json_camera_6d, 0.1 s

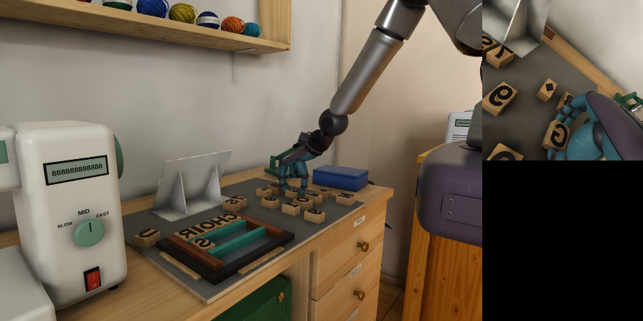R 158 87 895, 1 98 20, -71 -13 69, 40, tips 15 17 124, 24 72 126, 6 72 126, -10 40 66, -21 39 59. Base. Camera 1062, -1 -98 -20
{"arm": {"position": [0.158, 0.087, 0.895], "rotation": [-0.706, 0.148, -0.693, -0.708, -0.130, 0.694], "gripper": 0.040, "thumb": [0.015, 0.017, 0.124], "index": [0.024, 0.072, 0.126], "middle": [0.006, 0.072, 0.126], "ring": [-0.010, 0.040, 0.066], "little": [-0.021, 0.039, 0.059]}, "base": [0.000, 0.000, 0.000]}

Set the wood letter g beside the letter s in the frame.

{"arm": {"position": [0.158, 0.087, 0.895], "rotation": [-0.706, 0.148, -0.693, -0.708, -0.130, 0.694], "gripper": 0.023, "thumb": [0.016, 0.030, 0.123], "index": [0.023, 0.067, 0.125], "middle": [0.006, 0.070, 0.124], "ring": [-0.010, 0.040, 0.063], "little": [-0.021, 0.039, 0.057]}, "base": [0.000, 0.000, 0.000]}
